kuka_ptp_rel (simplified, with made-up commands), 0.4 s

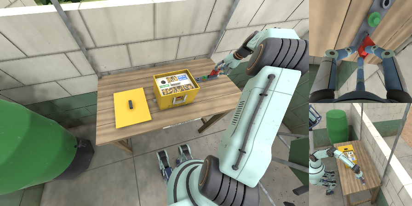R joints 44 40 64 25 57 -55, 517 -424 94, 31 1 -95, 95 1 31, 28, tips 0 -22 147, 19 11 147, -19 11 147. Torso joints 146. Base. Camera 51 192 602, 52 -14 -84, -25 -97 0

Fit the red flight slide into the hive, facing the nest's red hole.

PTP_REL {A1 -0.42, A2 1.02, A3 -0.25, A4 0.08, A5 -0.87, A6 0.06}
GRIP(28.4)
